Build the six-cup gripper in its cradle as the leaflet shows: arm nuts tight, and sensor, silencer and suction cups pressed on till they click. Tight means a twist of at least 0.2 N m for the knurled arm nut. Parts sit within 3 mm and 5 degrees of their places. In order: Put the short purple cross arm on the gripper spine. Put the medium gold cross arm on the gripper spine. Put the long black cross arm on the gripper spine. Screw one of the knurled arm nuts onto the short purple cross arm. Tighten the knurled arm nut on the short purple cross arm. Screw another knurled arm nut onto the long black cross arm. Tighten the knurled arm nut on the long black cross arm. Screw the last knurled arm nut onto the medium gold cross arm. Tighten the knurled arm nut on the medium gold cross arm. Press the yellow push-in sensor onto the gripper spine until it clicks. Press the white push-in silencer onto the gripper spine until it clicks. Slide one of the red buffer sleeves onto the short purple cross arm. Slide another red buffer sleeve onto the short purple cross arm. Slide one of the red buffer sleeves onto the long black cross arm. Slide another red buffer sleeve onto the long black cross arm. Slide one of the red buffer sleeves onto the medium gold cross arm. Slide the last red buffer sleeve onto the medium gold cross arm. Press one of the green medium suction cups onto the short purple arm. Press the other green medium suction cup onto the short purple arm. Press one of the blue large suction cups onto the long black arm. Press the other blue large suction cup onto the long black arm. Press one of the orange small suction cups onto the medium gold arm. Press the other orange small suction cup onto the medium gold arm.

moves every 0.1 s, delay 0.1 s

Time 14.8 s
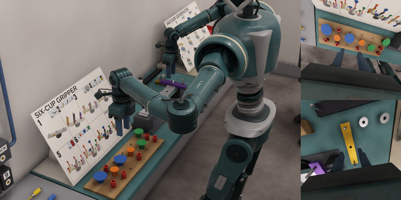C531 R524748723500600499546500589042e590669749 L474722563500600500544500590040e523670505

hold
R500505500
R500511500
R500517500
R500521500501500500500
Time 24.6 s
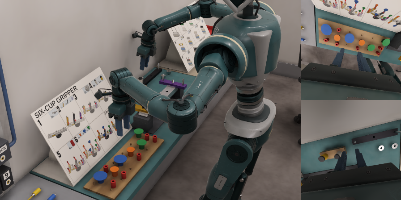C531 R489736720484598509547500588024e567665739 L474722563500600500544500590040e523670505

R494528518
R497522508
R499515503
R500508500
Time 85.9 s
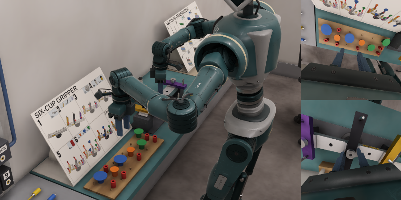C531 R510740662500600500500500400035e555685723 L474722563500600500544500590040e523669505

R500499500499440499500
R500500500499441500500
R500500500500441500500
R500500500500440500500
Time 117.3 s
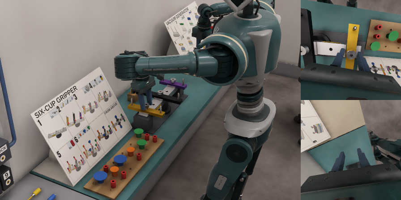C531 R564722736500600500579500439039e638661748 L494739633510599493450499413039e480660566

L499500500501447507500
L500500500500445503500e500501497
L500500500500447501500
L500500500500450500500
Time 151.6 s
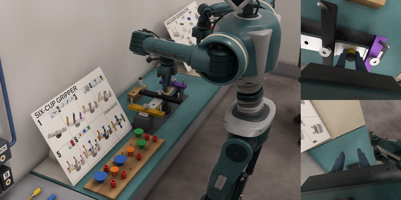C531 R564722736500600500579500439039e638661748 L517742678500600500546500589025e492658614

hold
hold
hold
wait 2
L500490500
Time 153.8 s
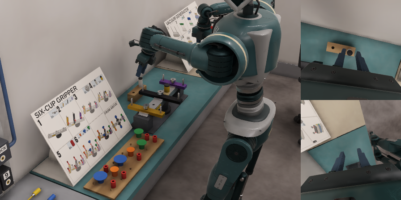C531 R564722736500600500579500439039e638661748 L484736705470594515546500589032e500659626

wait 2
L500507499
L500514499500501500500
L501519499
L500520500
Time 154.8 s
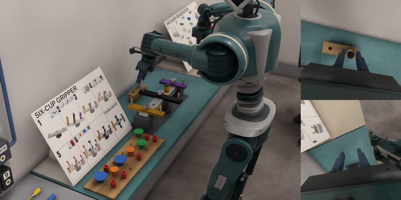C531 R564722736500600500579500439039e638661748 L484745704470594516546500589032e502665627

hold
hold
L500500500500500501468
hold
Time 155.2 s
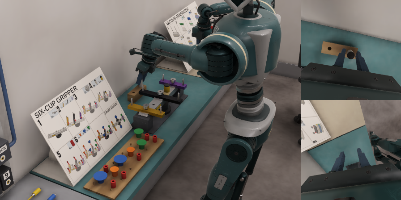C531 R564722736500600500579500439039e638661748 L484746704470594516546500589032e502666627

L500500500500500500500
hold
hold
hold
L500492500
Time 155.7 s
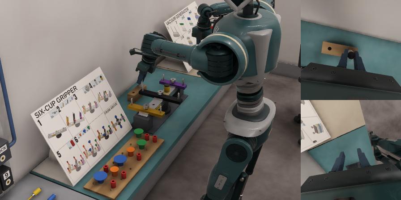C531 R564722736500600500579500439039e638661748 L484746704469594516546500589019e502666627

L500482500
L501468498
L502459494
L503454485e487463484
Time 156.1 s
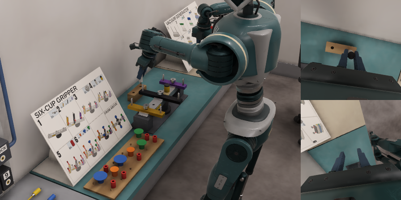C531 R564722736500600500579500439039e638661748 L485737704469594516547500589019e500661626

L506457474
L510466461
L513475451
L515486443
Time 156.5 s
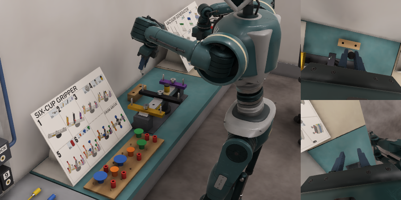C531 R564722736500600500579500439039e638661748 L488721692469594516547500588019e494646616

L516493438
L517500436
L517504438
L515513446
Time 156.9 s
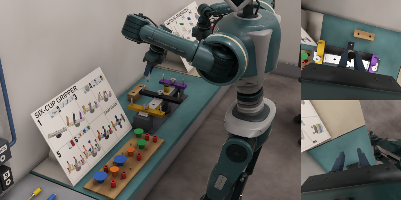C531 R564722736500600500579500439039e638661748 L495718667469594517547500588019e487637597

L512520456
L509526469
L505526482e496511497
L503522491
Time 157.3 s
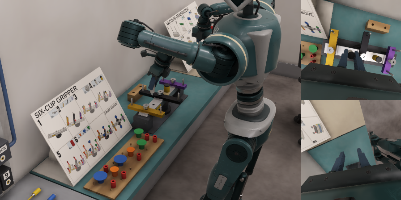C531 R564722736500600500579500439039e638661748 L500726650469594516546500589019e484638585

L501515497
L501508499
L500502500
hold
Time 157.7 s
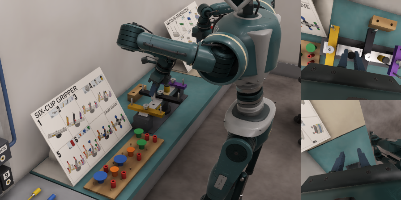C531 R564722736500600500579500439039e638660748 L500732649469594516546500589019e483641586

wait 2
L500501500
L500504500
L501506499500500499500
L501506499
L500505499501500499500
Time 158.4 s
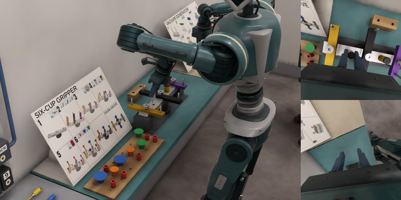C531 R564722736500600500579500439039e638660748 L500733649470594516546500589019e483643587

L500506500
L501506499
L500506500
L500506500
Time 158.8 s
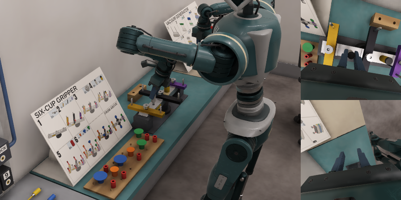C531 R564722736500600500579500439039e638660748 L501736649471594516546499589019e482644586

L500506500
L500506500
L500506500
L500506500
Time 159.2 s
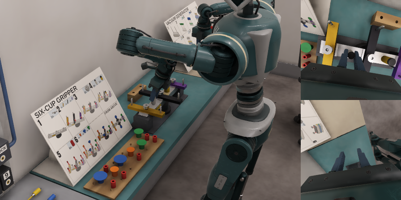C531 R564722736500600500579500439039e638660748 L501738649471594516546499589019e482646587

L500505500
L500507500
L500510500
L499500500500500500500
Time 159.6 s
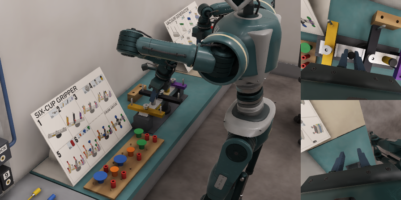C531 R564722736500600500579500439039e638660748 L501739649470594517546499589019e482647587

hold
hold
hold
hold
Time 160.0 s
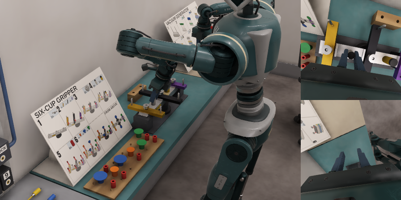C531 R564722736500600500579500439039e638661748 L501739648470594517546499589019e482647587

hold
L500499501500500499500
L500498501
hold
hold
hold
hold
hold
L500500500500500500500
hold
hold
hold
L500500500500500500513
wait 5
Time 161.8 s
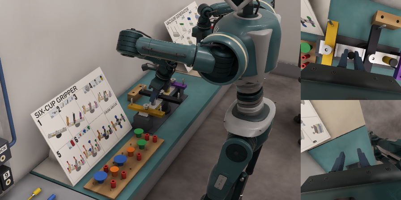C531 R564722736500600500579500439039e638660748 L501739648470594517546499589019e482647587

hold
hold
hold
hold
L500491500500500499500
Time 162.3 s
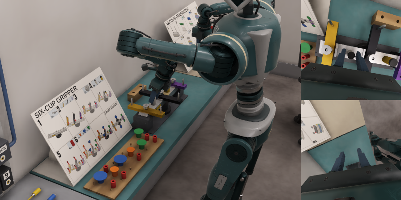C531 R564722736500600500579500439039e638660748 L501739648470594517546499589032e482647587

L499481501
L499467500
L499459497499500500500
L498459491498500498500
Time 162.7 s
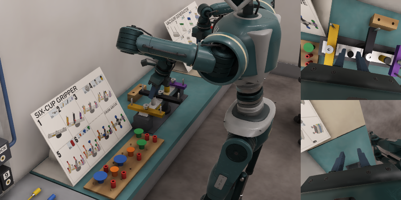C531 R564722736500600500579500439039e638660748 L500732649471594517546499589032e482642585

L497466482497500496500
L495482470497500494500
L494498460496500493500
L493516452495500492500e502508454
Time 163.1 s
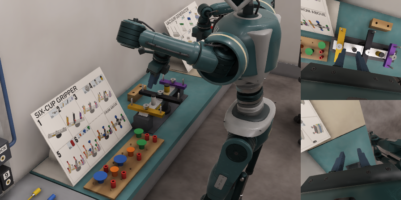C531 R564722736500600500579500439039e638660748 L500718643474596514547499588032e484634572

L492528448495500492497e503518451
L492535448495500492500e504536445
L493537449495500491500e508543446
L494537456495499492500e511540456
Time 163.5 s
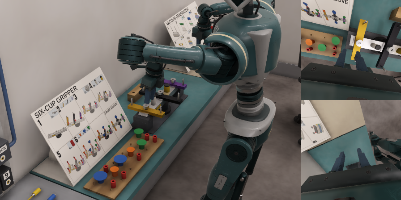C531 R564722736500600500579500439039e638660748 L496728621487599508547499588029e485642551

L496535465495499493500e510531471
L498531476496500494500
L498526484497500495500
Re500499500 L499521491498500497500e501514498
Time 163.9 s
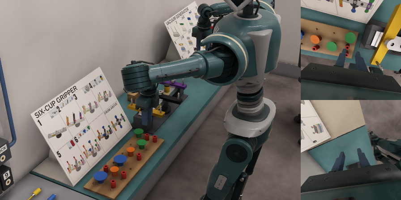C531 R564722736500600500579500439039e638661748 L495742605498600501546500589029e489655537

L500514496e501512498
L500507499e501508498
hold
hold
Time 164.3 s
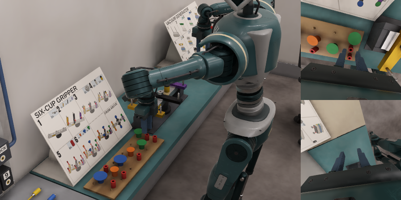C531 R564722736500600500579500439039e638660748 L494749603501600500546500589029e490660536

hold
hold
L501505500
L501510500
L501514500
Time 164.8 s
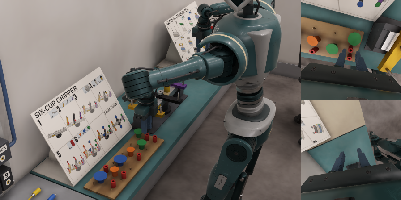C531 R564722736500600500579500439039e638661748 L494749603500600500546500589029e490660536

L500514500
L500511500
L500507500
L500504500
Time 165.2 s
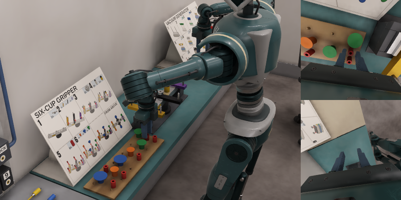C531 R564722736500600500579500439039e638661748 L495755603501600499546500589029e489663538

L500503500
hold
hold
L500500500500500500471
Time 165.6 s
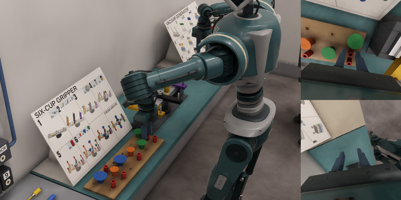C531 R564722736500600500579500439039e638661748 L494756603501600500546500589029e489664539

hold
hold
hold
hold
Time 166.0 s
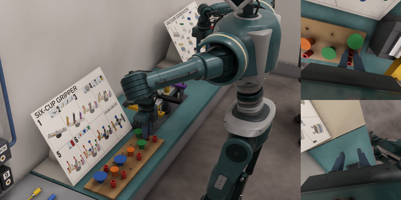C531 R564722736500600500579500439039e638661748 L494756603501600500546500589016e489664539

hold
L500491500
L500480501
L500465504
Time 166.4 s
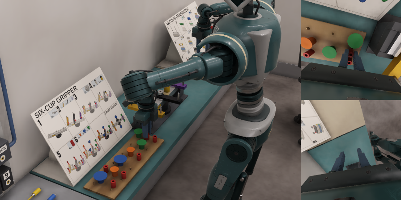C531 R564722736500600500579500439039e638661748 L494754603501600500546500589016e489663538

L501455508
L504453519e495477510
L506457532e488480525
L509466546e482483544
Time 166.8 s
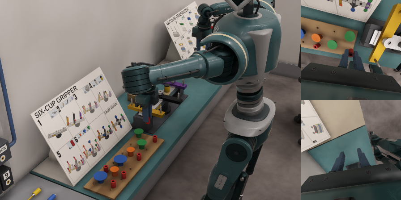C531 R564722736500600500579500439039e638660748 L496736608500600500546500589016e489656537

L511475556500500500500e481487556
L513482563
L514488567
L514491568
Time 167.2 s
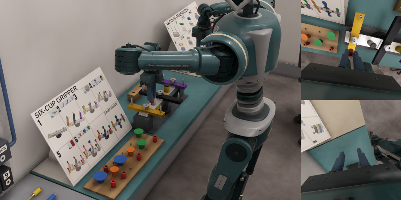C531 R564722736500600500579500439039e638660748 L499726629500600500546500589016e482650559

L514491569
L514491568e509497567
L514491568
L513491569
